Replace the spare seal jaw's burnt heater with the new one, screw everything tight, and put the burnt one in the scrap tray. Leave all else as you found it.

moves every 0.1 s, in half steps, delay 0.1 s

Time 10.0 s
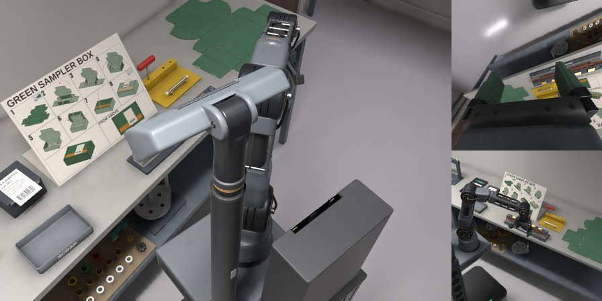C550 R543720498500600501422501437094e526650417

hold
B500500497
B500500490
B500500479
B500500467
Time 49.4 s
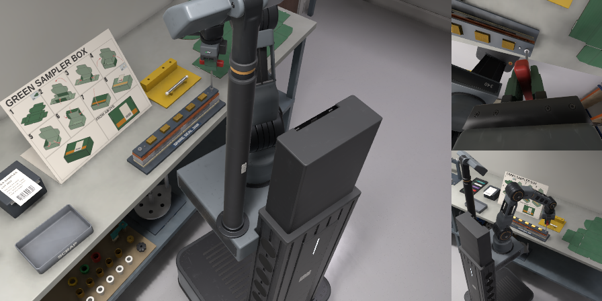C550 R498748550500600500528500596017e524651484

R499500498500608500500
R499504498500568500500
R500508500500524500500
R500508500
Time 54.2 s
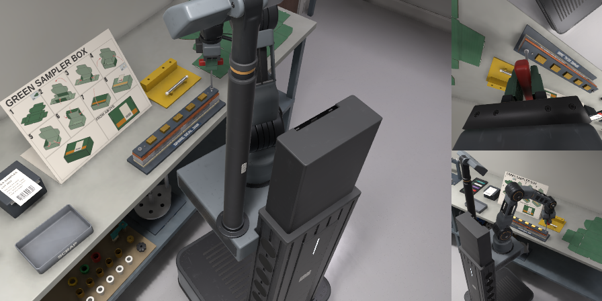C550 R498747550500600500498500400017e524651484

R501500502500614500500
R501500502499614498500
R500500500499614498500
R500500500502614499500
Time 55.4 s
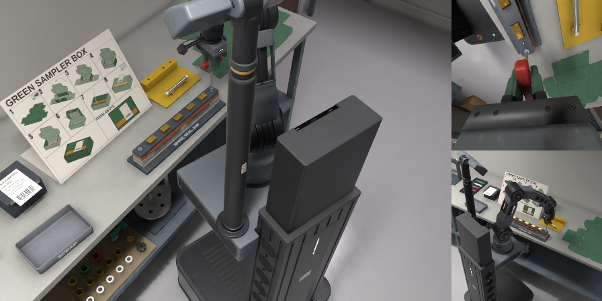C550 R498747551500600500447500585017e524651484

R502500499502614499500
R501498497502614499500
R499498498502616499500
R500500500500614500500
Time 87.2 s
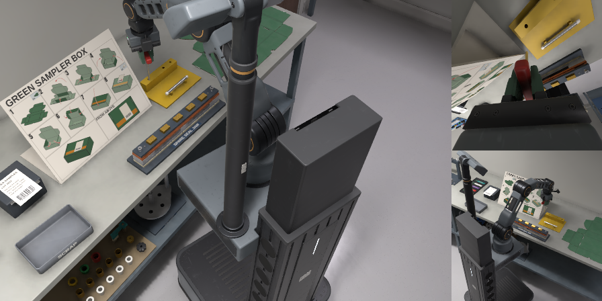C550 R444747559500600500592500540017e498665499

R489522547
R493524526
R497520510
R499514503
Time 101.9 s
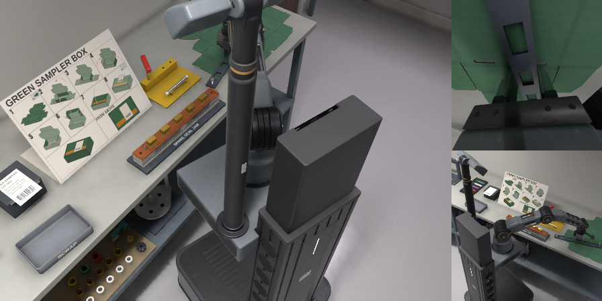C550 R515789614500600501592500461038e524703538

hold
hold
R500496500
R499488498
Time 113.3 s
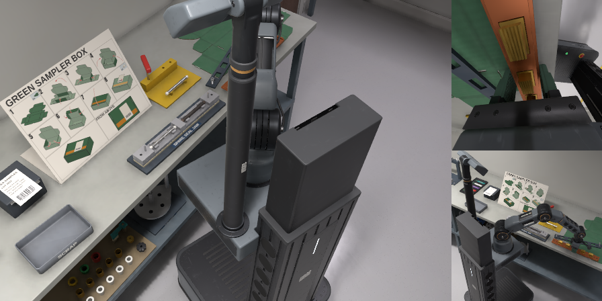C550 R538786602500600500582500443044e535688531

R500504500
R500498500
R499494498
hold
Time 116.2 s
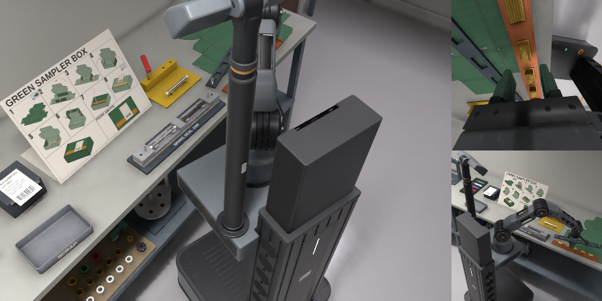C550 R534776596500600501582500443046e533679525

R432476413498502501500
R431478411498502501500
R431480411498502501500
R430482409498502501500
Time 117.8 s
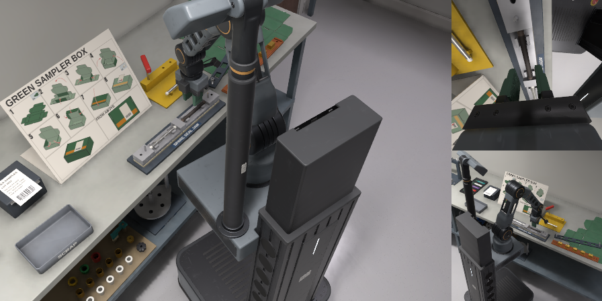C550 R483767531500600500578500438030e516653486

hold
hold
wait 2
R501510502
R501522504
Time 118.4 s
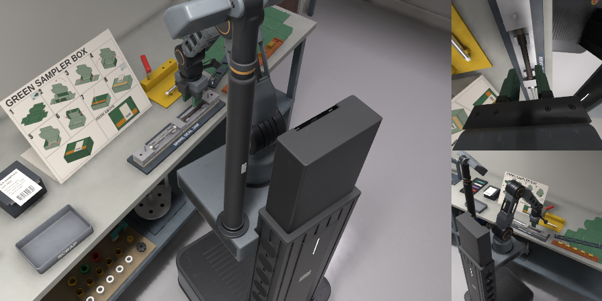C550 R482768530500600500578500438030e515653486

R501538504
R501548504
R501546502
R500536500
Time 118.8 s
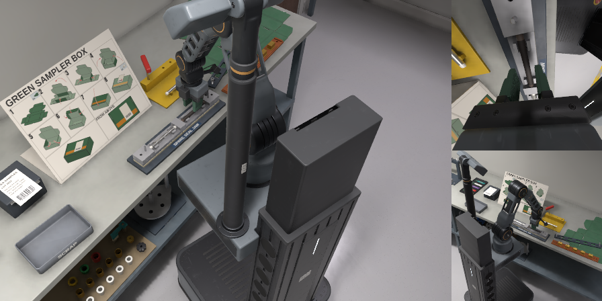C550 R483774531500600500578500438030e511656491

R500526500
R500516500
hold
hold
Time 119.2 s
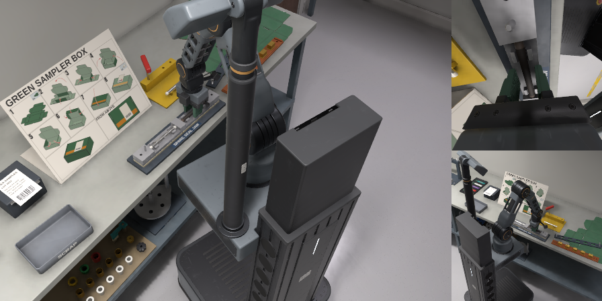C550 R483781531500600500578500438030e508659495

R500500500500500500470
hold
hold
hold
hold
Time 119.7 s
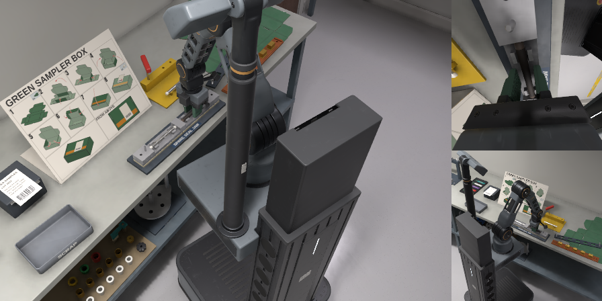C550 R483782531500600500578500438022e508659496

hold
hold
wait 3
R500490500
R500478500
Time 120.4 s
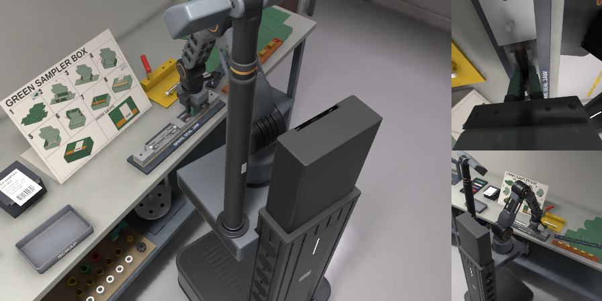C550 R483782531500600500578500438011e508659496

R499466496
R496460489
R486462469
R476468445499502498500
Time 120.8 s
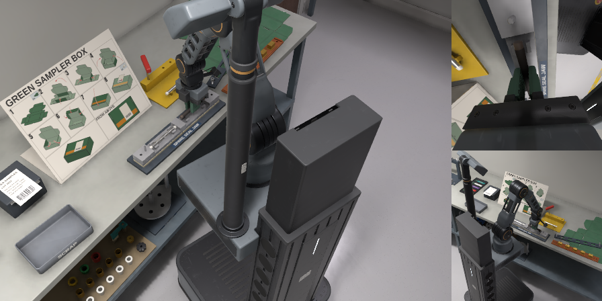C550 R482776531500600500578500438011e511656491

R464476424
R457482412
R451488408
R448492406
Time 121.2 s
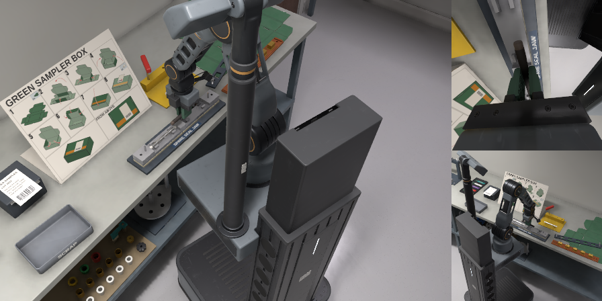C550 R475770515501600500578500437011e513652480

R446496407500502500500
R445496408
R443498409
R441498409
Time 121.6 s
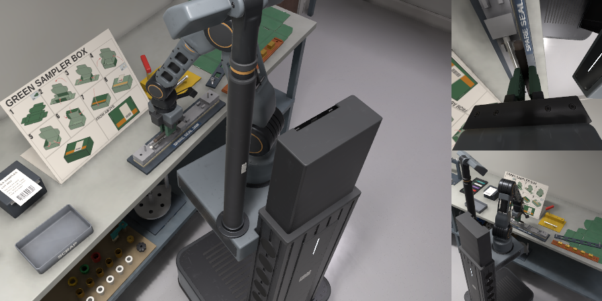C550 R463768495501600501577500436011e511651473

R437500411498502501500
R436502413
R436502413
R434502414
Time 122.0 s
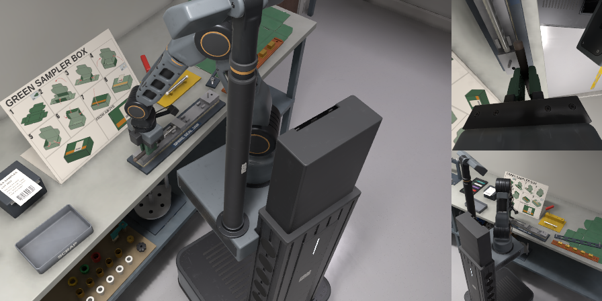C550 R450768475501600501576500436011e504653467

R430504416
R430506416498502501500
R429506416
R427506419
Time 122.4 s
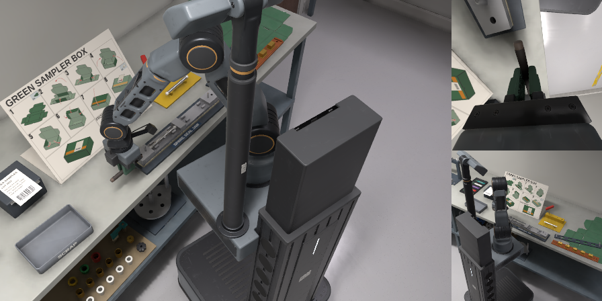C550 R436769457501600500576500435011e494658461

R426508420500502500500
R424510420
R422510421
R421512426
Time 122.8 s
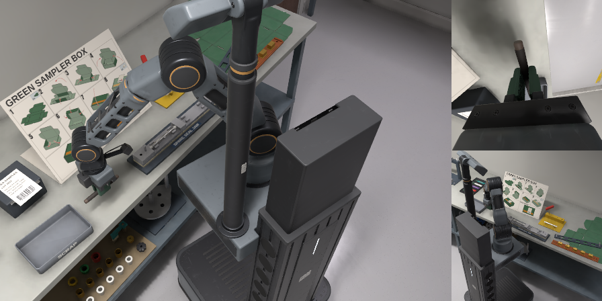C550 R421770440501600501575500434011e483665453

R427514434499502503500
R437516443
R451514457
R465514471
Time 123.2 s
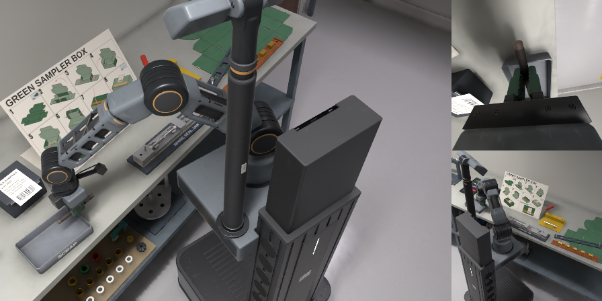C550 R405773425501600500575500434011e473677446

R479512485
R489510494
hold
R500502500
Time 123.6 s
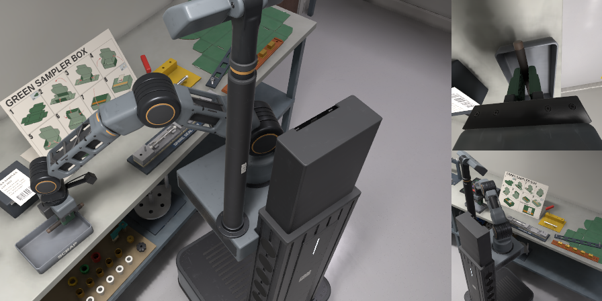C550 R400776421500600500575500434011e470682443

hold
R500500500
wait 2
R495500493
R487502484
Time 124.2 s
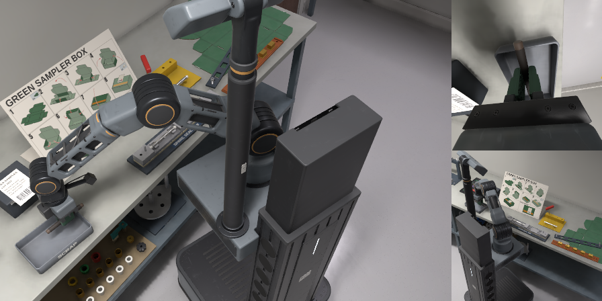C550 R400776421500600500575500434011e470683443

R478506470
R470508462
R471516464
R476522471
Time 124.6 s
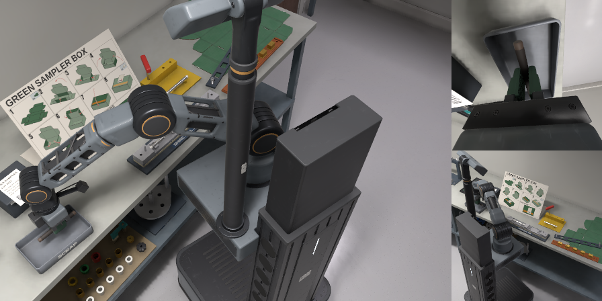C550 R395777414500600500575500434011e467689440

R487528484
R496530495
R500530500
R500530500
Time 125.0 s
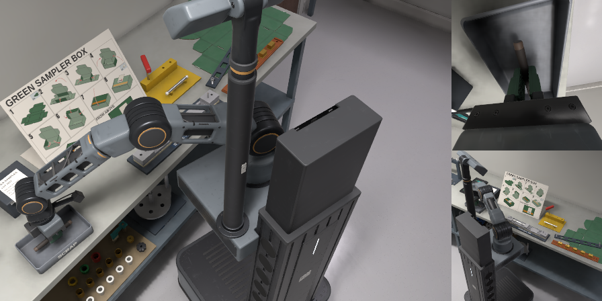C550 R392784411500600500575500434011e464696438

R500522500
R500514500
hold
hold
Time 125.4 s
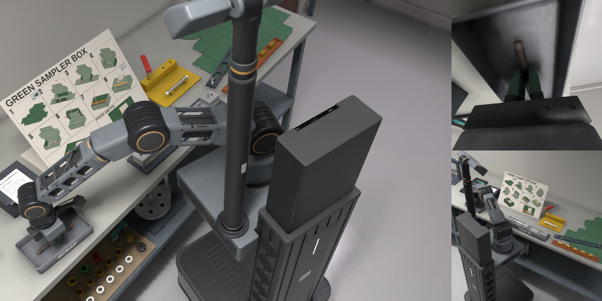C550 R392788411500600500575500434011e463699437

hold
hold
hold
R501500502500500500517
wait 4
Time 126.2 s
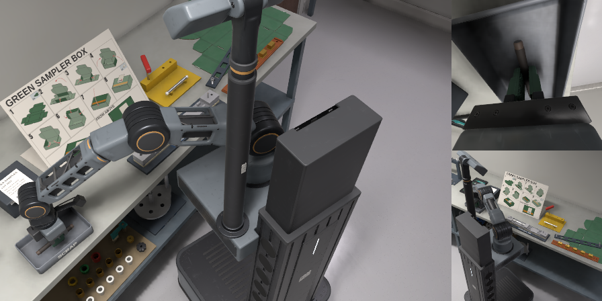C550 R392788411500600500575500434017e463699437

hold
hold
hold
R500494500
R500484500
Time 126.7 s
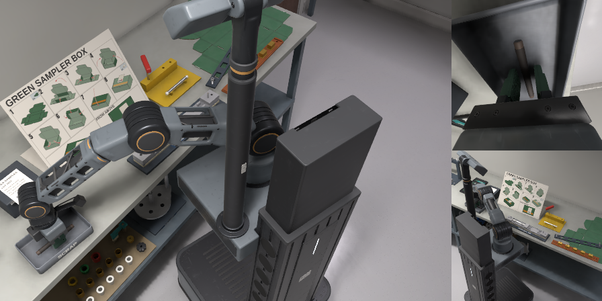C550 R392788411500600500575500434028e463699437

R500470500
R502458499
R503454501
R505462507
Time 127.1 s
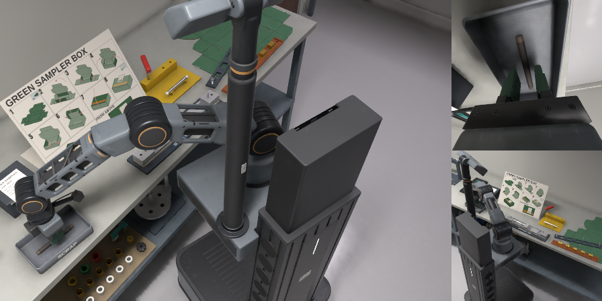C550 R393781411500600500575500434028e464695438

R515472522
R531480540
R542482559500498500500
R554482578
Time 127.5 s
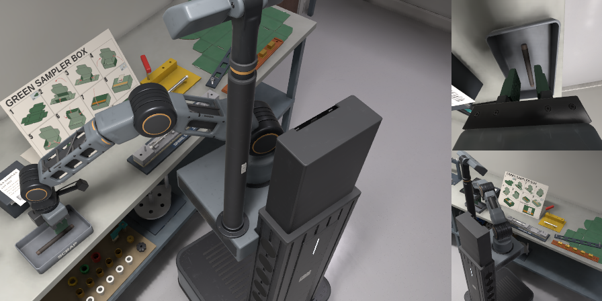C550 R396776415500600500575500434028e467688441

R558482589
R559484591
R557488590501498497500
R555490592
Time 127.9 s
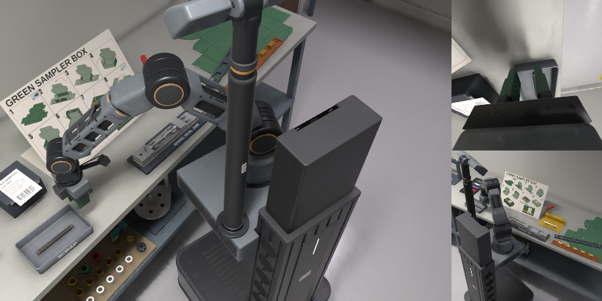C550 R409772436500600500575500434028e475673450

R554490595500498500500
R554490593500498500500
R552490594
R552490595502498499500
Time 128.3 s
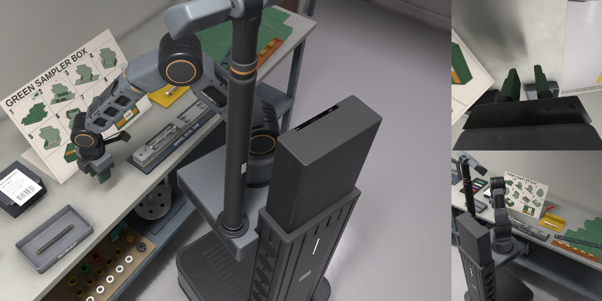C550 R421770456500600500577500436028e484665459

R551492596
R548492595500498500500
R546494596
R546494596
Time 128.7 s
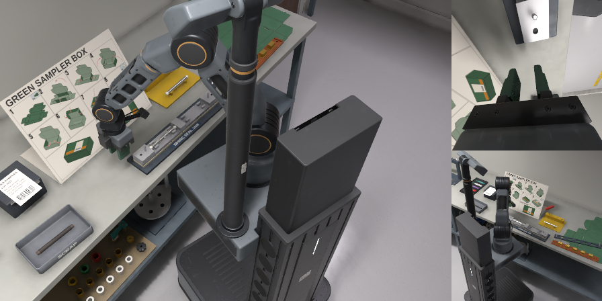C550 R432768477499600500577500437028e491659468

R545494598501498497500
R543494599
R543496599
R541496600500498500500
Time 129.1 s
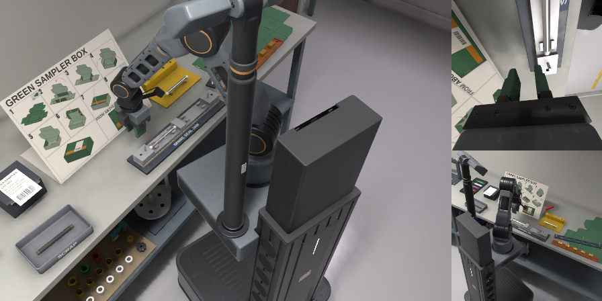C550 R442767498500600500578500437028e497657475

R540496602
R540496602502498499500
R538498601502498499500
R536498602
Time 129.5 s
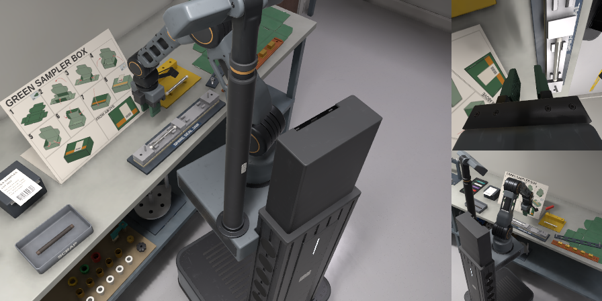C550 R451766519500600500579500439028e501657483

R535500605
R535502605500498500500
R533504605
R531506606502498499500
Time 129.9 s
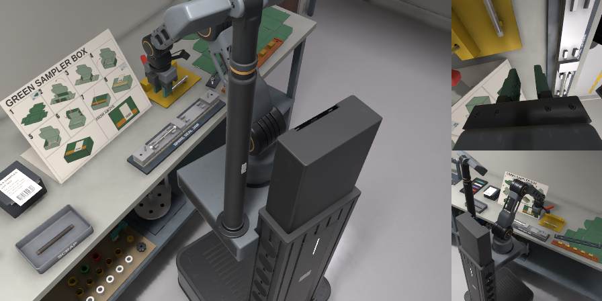C550 R459766541500600499580500439028e502660493

R529510600
R525514591
R517516571
R512518551500498500500
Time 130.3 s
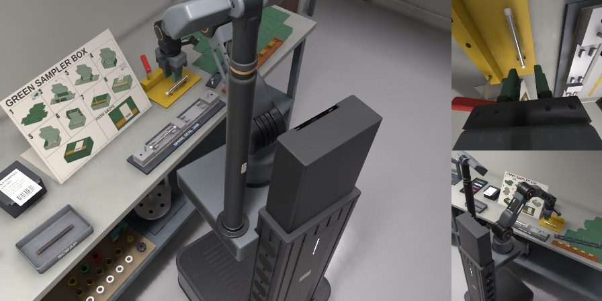C550 R465769561500600500580500440028e503666504

R505516530
R502514516
R500510506
hold
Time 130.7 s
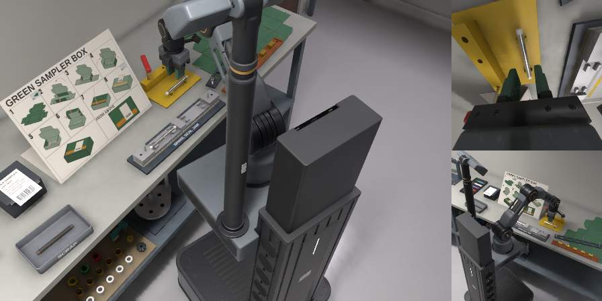C550 R466772567500600499581499441028e502671510

hold
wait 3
R501510502
R499522503
R500536504
